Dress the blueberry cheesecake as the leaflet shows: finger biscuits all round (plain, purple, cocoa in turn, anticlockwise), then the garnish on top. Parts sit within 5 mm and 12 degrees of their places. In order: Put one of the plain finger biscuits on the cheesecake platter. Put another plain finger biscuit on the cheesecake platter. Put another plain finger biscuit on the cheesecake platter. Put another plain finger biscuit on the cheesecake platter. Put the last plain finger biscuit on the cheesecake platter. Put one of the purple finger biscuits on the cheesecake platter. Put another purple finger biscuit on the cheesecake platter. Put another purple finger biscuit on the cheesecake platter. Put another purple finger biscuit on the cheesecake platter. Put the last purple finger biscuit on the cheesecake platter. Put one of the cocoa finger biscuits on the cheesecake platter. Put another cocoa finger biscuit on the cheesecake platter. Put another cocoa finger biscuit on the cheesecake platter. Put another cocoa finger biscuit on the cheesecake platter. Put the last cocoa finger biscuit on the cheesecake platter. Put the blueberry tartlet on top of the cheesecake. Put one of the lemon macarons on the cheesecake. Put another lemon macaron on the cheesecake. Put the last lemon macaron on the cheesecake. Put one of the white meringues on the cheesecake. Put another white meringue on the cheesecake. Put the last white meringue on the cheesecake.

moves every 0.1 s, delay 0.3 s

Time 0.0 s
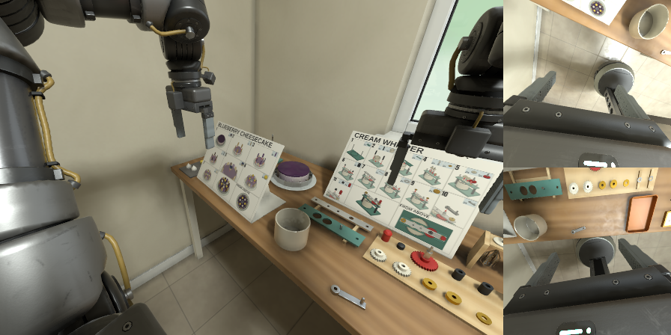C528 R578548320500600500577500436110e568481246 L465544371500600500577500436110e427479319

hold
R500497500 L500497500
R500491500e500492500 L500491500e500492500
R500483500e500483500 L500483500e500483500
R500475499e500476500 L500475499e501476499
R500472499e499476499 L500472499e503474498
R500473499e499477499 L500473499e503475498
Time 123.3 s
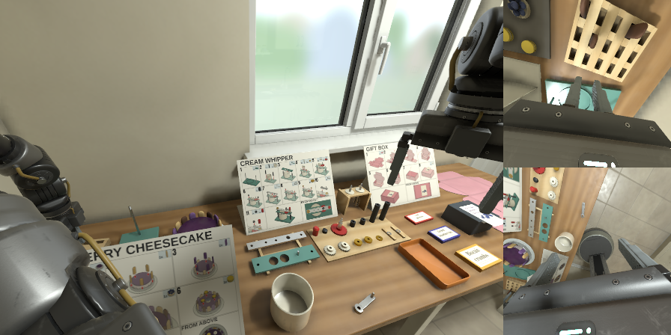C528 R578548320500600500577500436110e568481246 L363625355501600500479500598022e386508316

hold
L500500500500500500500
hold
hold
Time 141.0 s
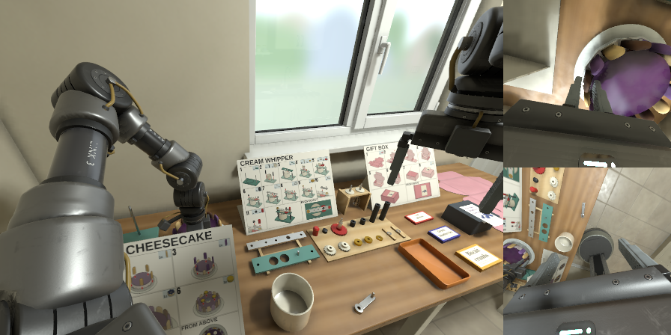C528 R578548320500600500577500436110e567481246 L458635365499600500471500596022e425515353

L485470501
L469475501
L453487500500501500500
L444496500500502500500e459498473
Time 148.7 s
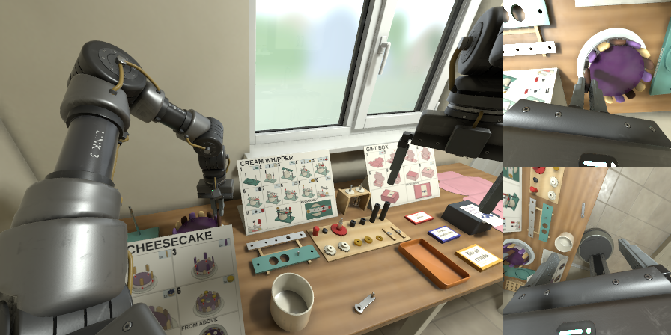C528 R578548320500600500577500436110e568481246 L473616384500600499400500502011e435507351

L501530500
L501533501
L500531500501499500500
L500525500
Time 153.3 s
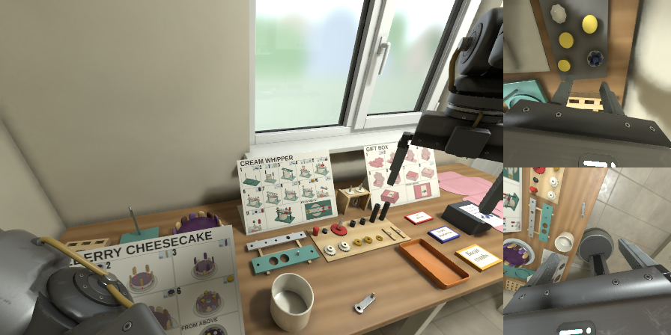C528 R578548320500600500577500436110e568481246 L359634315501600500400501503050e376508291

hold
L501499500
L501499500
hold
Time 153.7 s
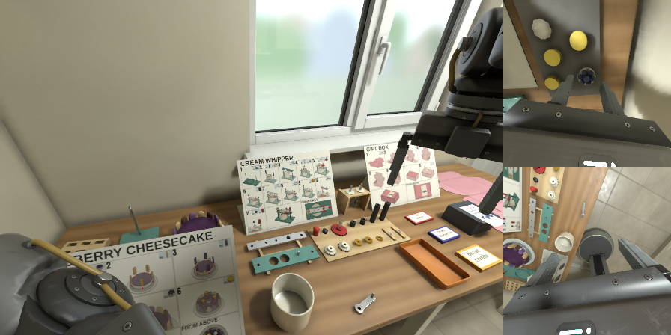C528 R578549320500600500577500436110e568481246 L357641311500600500400500503050e373513291

hold
L500508500
L501516499
L501519500
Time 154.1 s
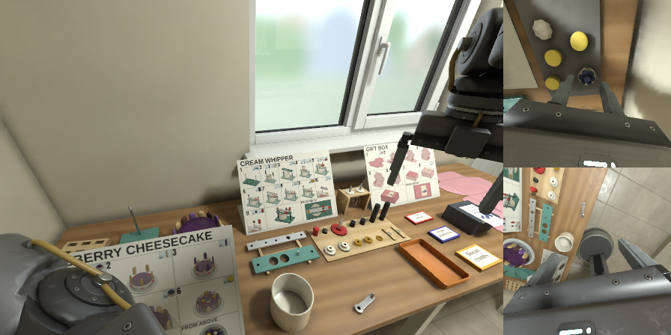C528 R578549320500600500577500436110e568481246 L357641311500600500400500503050e373513291

L501516500
L500511500
L500506499
hold
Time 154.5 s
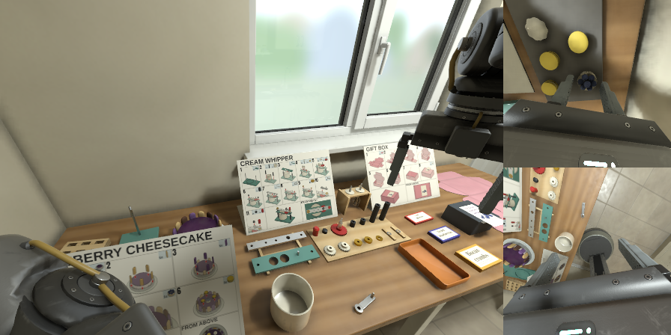C528 R578548320500600500577500436110e568481246 L358648311500600500400500503050e371519293

hold
hold
L500500500500500500484
hold
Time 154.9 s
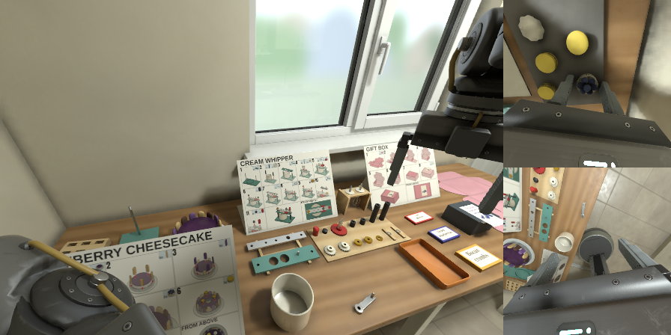C528 R578549320500600500577500436110e568481246 L358649311500600500400500503050e370520293

hold
hold
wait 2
L500493500
L500480500
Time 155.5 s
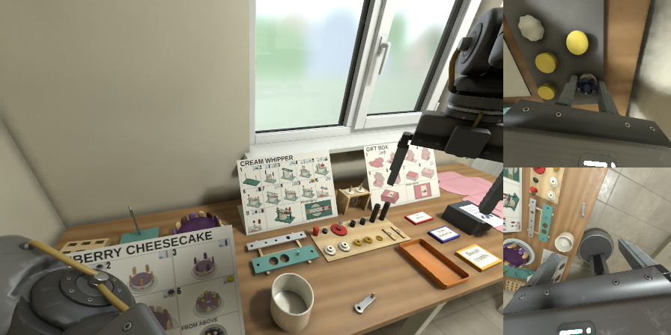C528 R578549320500600500577500436110e568481246 L358649311500600500400500503035e370520294

L502465503500499501500e512472489
L505455510500497500500
L511455522500496500500
L518464535500494500500
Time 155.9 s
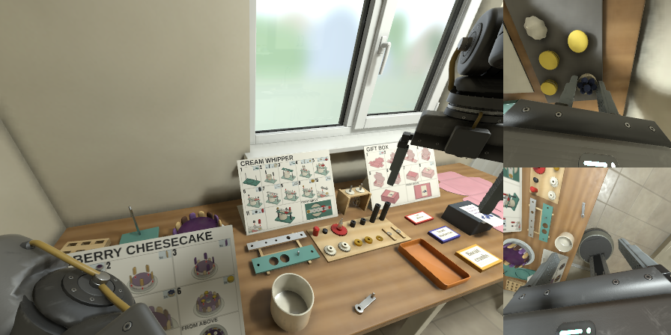C528 R578548320500600500577500436110e568481246 L358642311500600500400500503035e373514291

L525475544500493500500
L529484548500492499500
L533490546500492499500
L536493545500492500500
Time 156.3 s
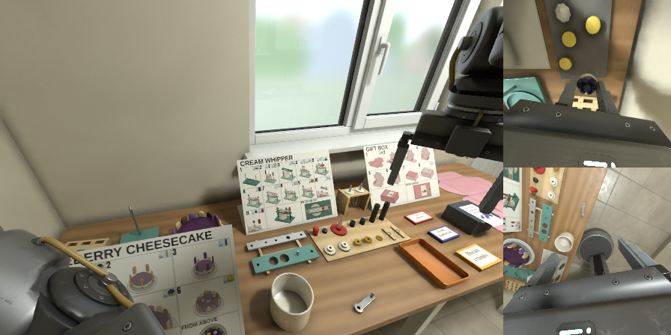C528 R578548320500600500577500436110e567481246 L364627323499600500400499495035e380503294

L540495543500493500500
L542496542500493500500
L545498539500492500500
L546500536500492500500
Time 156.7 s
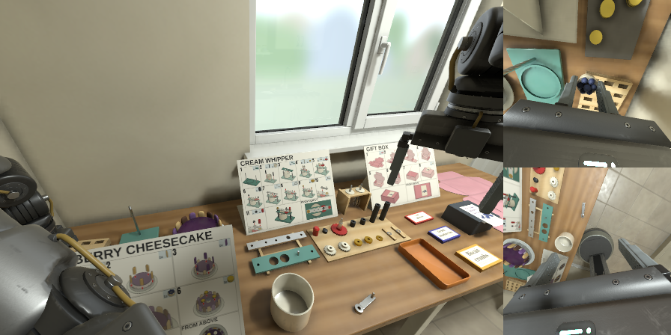C528 R578548320500600500577500436110e568481246 L377624341500600500401500485035e384503304

L548500534500492500500
L548500532501493500500
L550500530501493499500
L551500529500494499500
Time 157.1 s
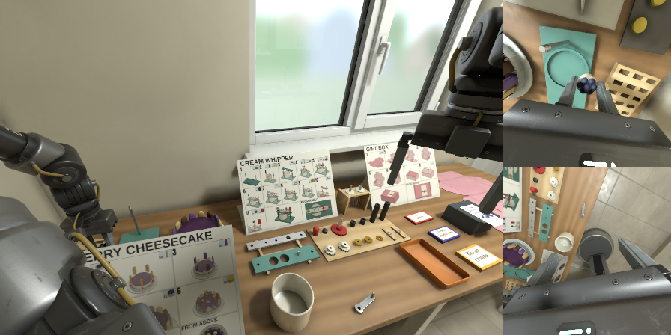C528 R578548320500600500577500436110e568481246 L395624356499600499403499474035e388506316

L551500528500496500500
L552500526
L553500525
L554499525
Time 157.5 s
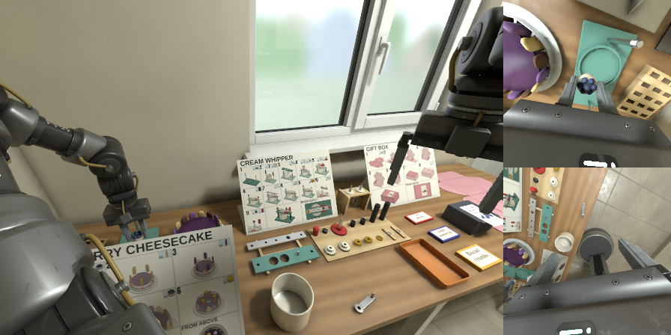C528 R578548320500600500577500436110e568481246 L413624367500600500406500467035e391510325

L554499524e534505532
L555500523e542500531
L550503520
L540508516
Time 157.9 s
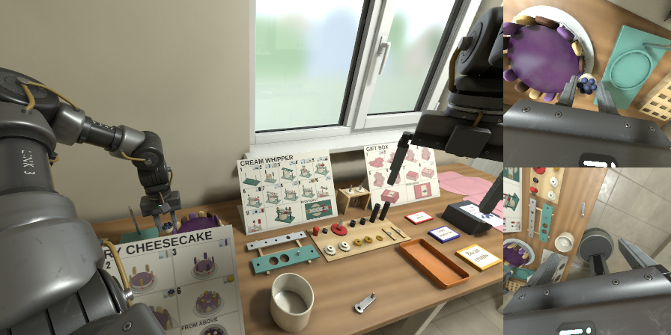C528 R578548320500600500577500436110e568481246 L433624377499600500406499466035e399516338

L526509510
L511506504
L503501501
hold
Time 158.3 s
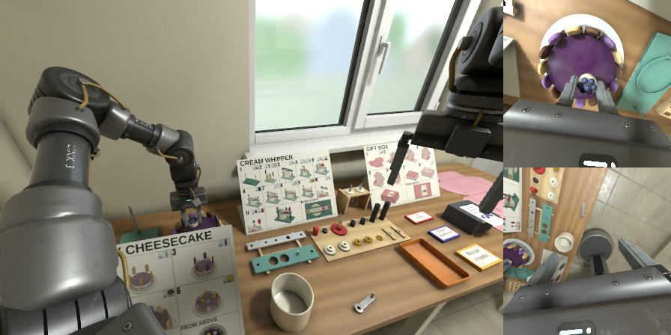C528 R578548320500600500577500436110e567481246 L450626384499600499406499466035e415516349

hold
hold
hold
L499508500
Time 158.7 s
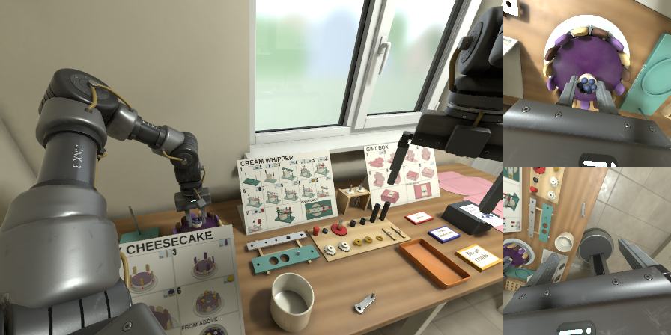C528 R578548320500600500577500436110e568481246 L453627385500600500406500466035e418517351

L499515500500500499500
L499518501
L500516501
L500512500
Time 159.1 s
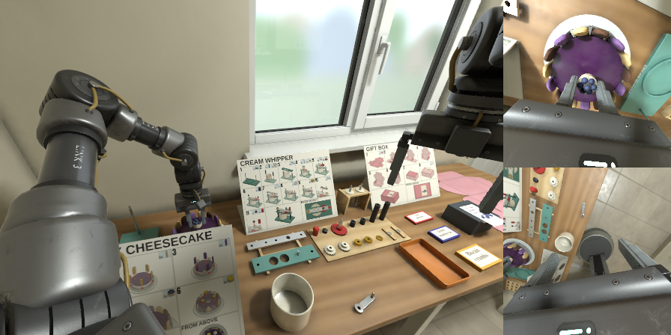C528 R578548320500600500577500436110e568481246 L452630385500600500406500466035e418519352

L500507499
L500503500
hold
hold
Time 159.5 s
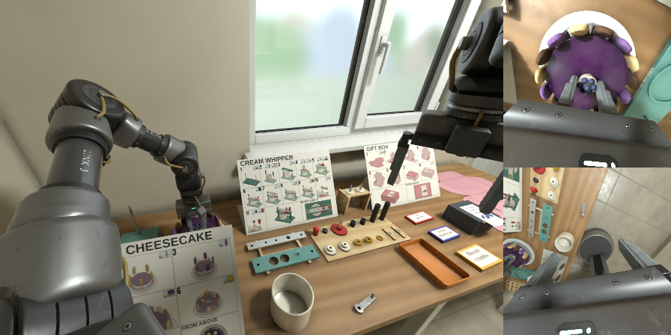C528 R578548320500600500577500436110e568481246 L452635385500600500406500466035e418522354

hold
L500500500500500500510
hold
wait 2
L500492499
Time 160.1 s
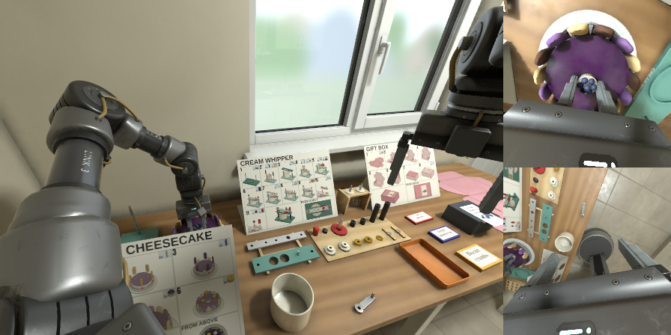C528 R578548320500600500577500436110e568481246 L452635385501600500406500466036e418523354

L500479499
L493470496
L479470490
L464479484500500501497
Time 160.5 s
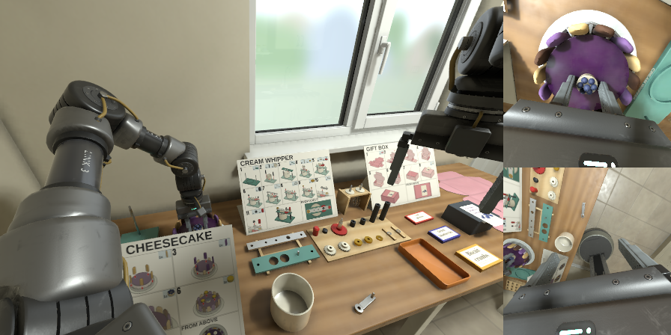C528 R578548320500600500577500436110e568481246 L452635385501600500406500466045e418522353

L453490480
L447498478499502500500e459499469
L445500476499504500500e463496467
L446500475500506500500e470491466
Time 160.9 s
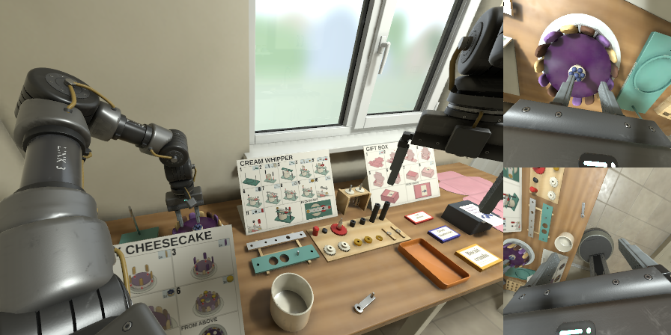C528 R578548320500600500577500436110e567481246 L445624382500600500406500466045e409516346

L447500474500506501500
L448500474500506501500
L447499473500506501500
L448499471500506500500
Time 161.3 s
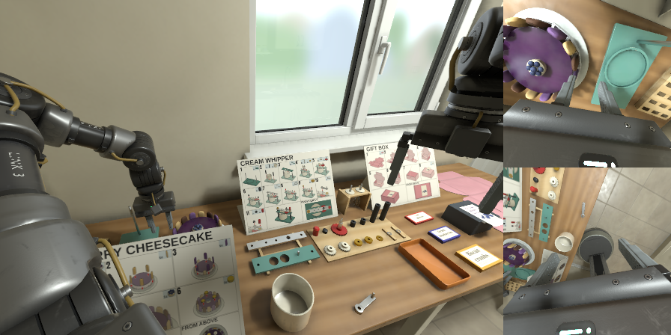C528 R578548320500600500577500436110e568481246 L422623371501600500404501472042e392514329

L449500469500506500500
L451500467499506501500
L453500465500506501500
L455499462500506500500
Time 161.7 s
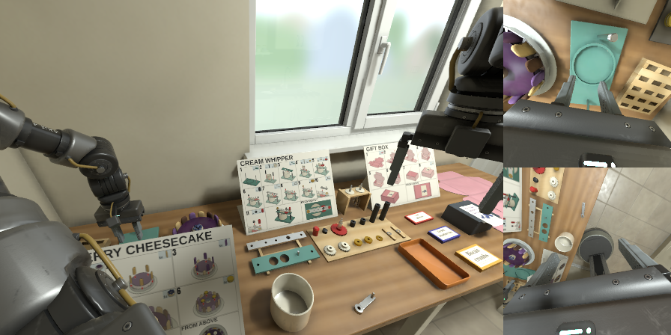C528 R578548320500600500577500436110e568481246 L401623360501600500402501480042e386508316

L457500459500506500500
L461500456500507500500
L465502453500507501500
L470504449500506501500
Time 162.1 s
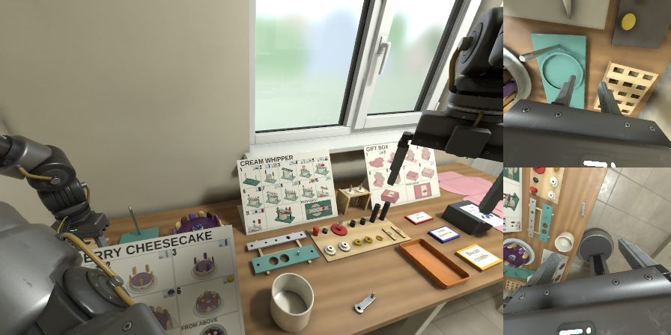C528 R578548320500600500577500436110e568481246 L383623346501600500401501488042e383504304

L476506447500506500500
L481508446500506500500
L486511445499506500500
L490517446499504500500e494504479
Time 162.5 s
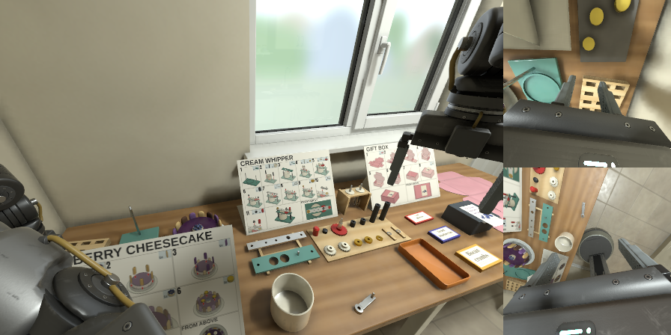C528 R578548320500600500577500436110e568481246 L369625327500600500400500497042e380502291

L495523448e493508488
L498529457e491513501
L500531472e488519508
L500525486e489519507
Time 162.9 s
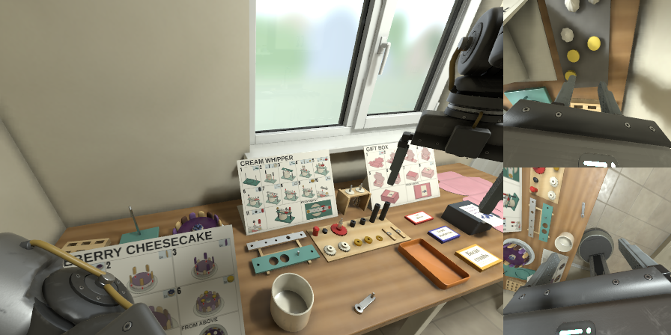C528 R578548320500600500577500436110e568481246 L364630306500600500400500504042e378504282

L500514495e494511503
Le498503501
hold
hold
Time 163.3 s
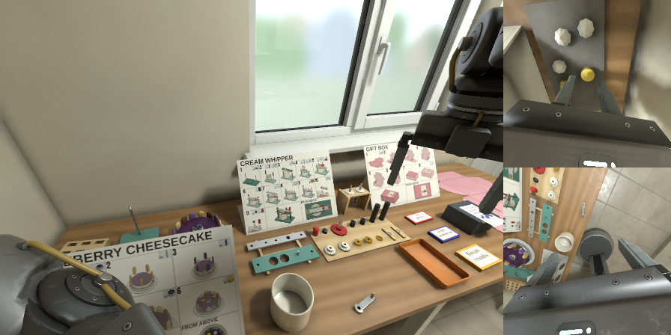C528 R578548320500600500577500436110e568481246 L364640296501600500400501504042e374509284

L500508500
L500517499
L500520499
L500516499
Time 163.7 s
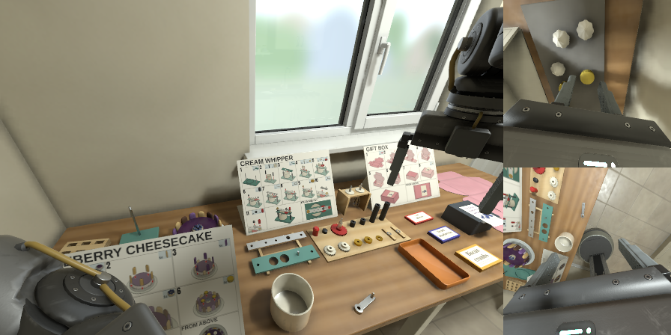C528 R578549320500600500577500436110e567481246 L364641295500600499400500504042e374510284

L501510500
L501506500
hold
hold
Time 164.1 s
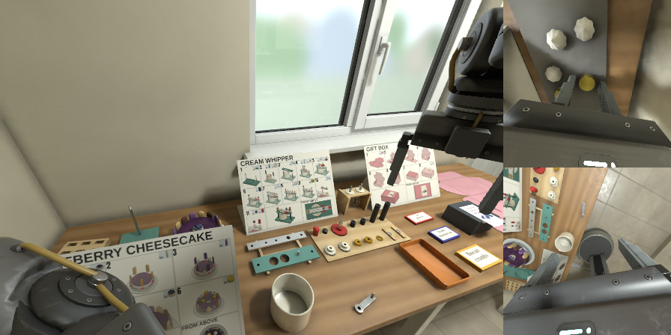C528 R578548320500600500577500436110e568481246 L364648295501600499400501504042e371517286

hold
L500500499500500501484
hold
L500500500
hold
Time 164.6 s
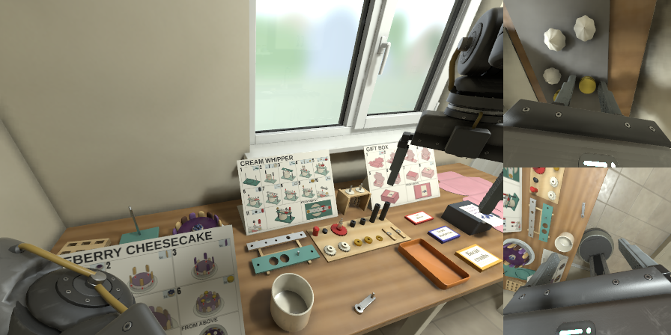C528 R578549320500600500577500436110e568481246 L364650295500600499400500504042e370518286

L500492500
L500478500
L500463505
L501453514
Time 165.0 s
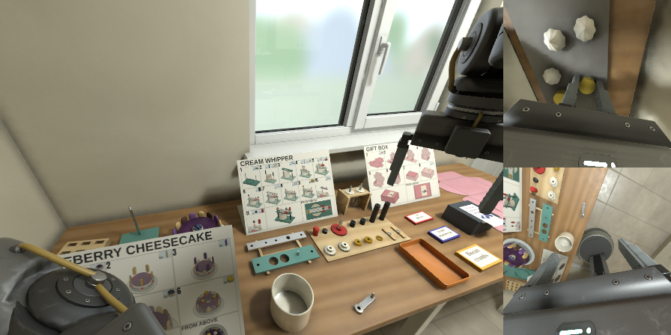C528 R578549320500600500577500436110e568481246 L364649295500600499400500504029e370517286

L502455529
L504465543500501499500
L506477554
L509485559
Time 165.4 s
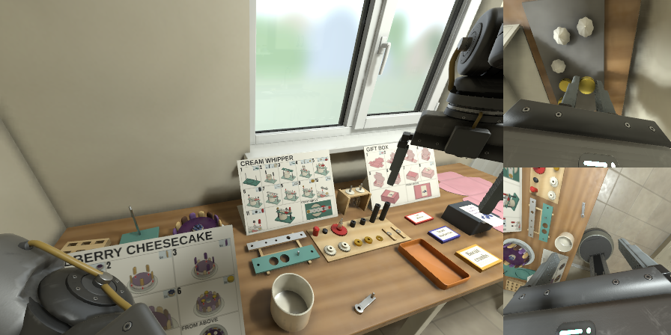C528 R578548320500600500577500436110e568481246 L364635299499600500400499504029e379503287

L513491559501501500500
L519493558
L525495556
L530497554500501500500
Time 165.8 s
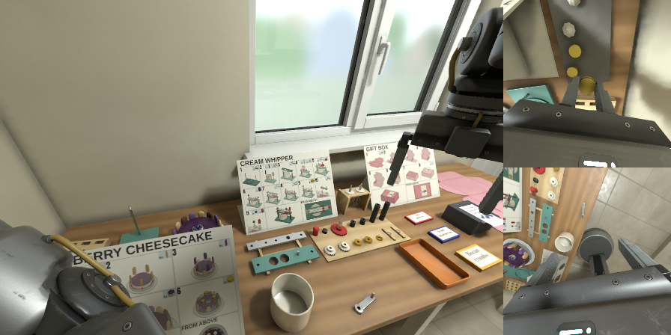C528 R578549320500600500577500436110e568481246 L367626319500600499400500505029e385499298

L535500550
L539500546
L544500541
L549499536501501500500
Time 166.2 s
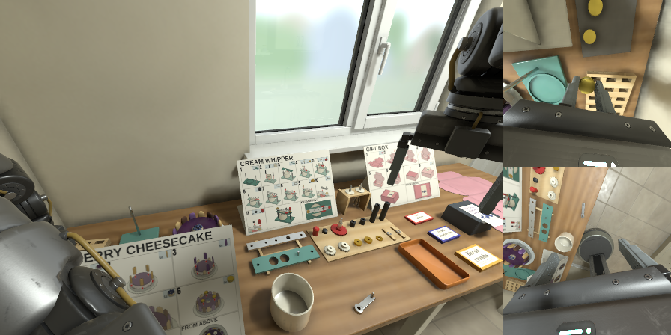C528 R578549320500600500577500436110e568481246 L375624339500600500400500506029e388500307

L553500530
L555500526
L557500522500501500500
L559500519
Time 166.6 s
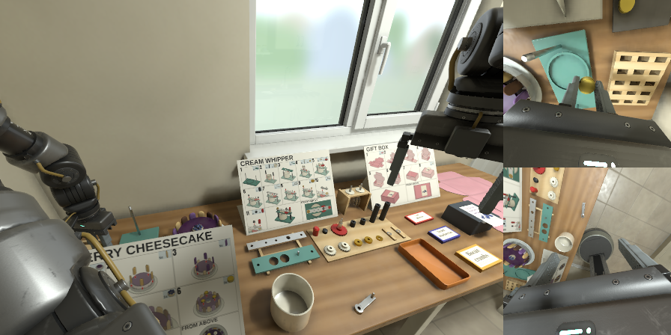C528 R578548320500600500577500436110e568481246 L392624356500600500400500507029e392503318

L560500516
L560499514
L561500512500501499500e529505528
L561500511
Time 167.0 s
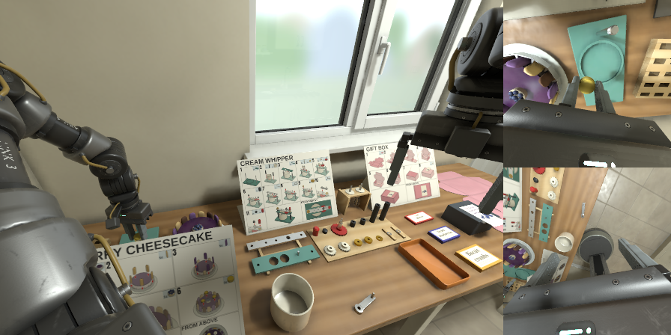C528 R578549320500600500577500436110e568481246 L417624366499600500400499508029e400507331

L556503508
L545508506
L529510503
L514506502
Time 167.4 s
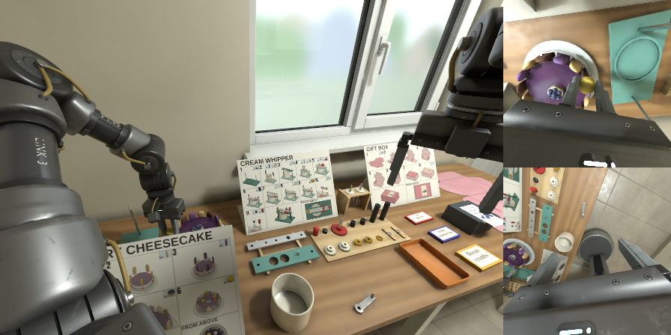C528 R578548320500600500577500436110e568481246 L441624371500600500400500509029e413508343

hold
hold
hold
hold
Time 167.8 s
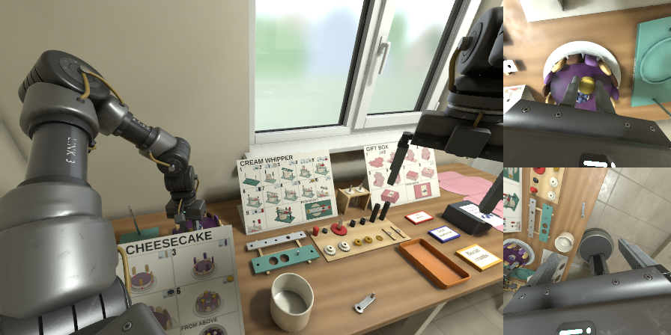C528 R578548320500600500577500436110e567481246 L451627372500600499400500509029e418510347

hold
L499508499
L499515498
L499519498
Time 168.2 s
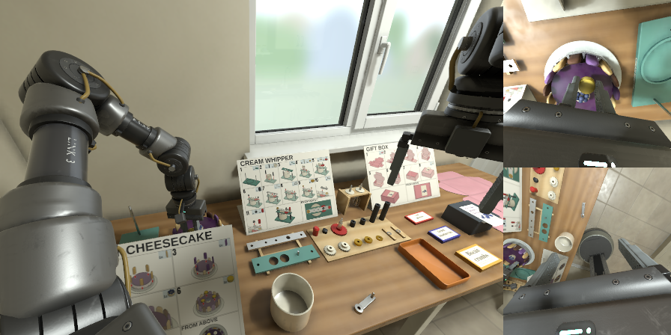C528 R578548320500600500577500436110e567481246 L451627372500600500400500509029e418510347

L499516500
L500512500
L501507500
hold
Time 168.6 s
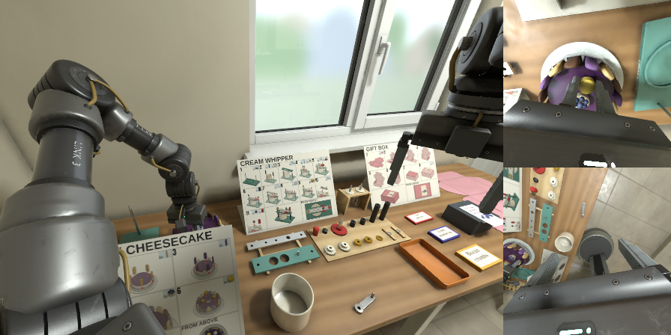C528 R578548320500600500577500436110e568481246 L450634372500600499400500509029e418515350

hold
hold
hold
L500500499500500500508
hold
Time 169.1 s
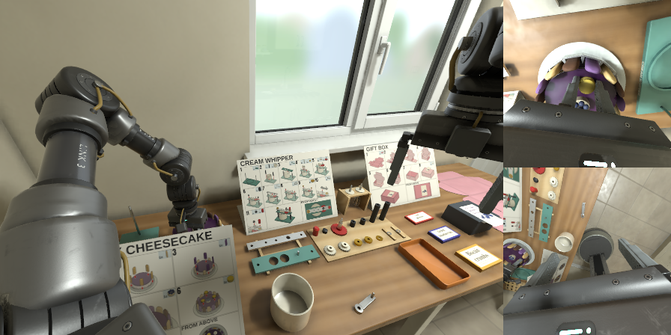C528 R578548320500600500577500436110e568481246 L451635372500600500400500509029e418516351

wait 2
L500498500
L500486500
L497474500
L486469499500496500500
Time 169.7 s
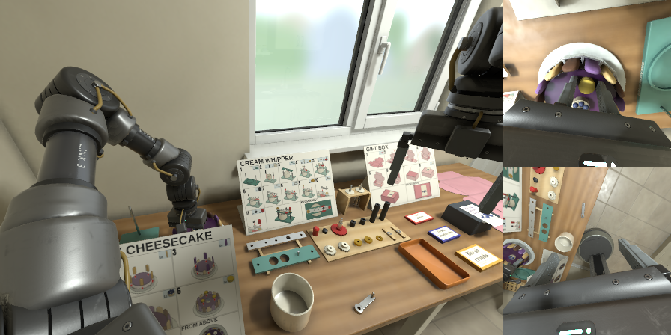C528 R578548320500600500577500436110e568481246 L451635372500600500400500509037e418516351

L470473496499492501505
L455483494498487500500e470490474
L445494492497483500500
L442500490497480500500
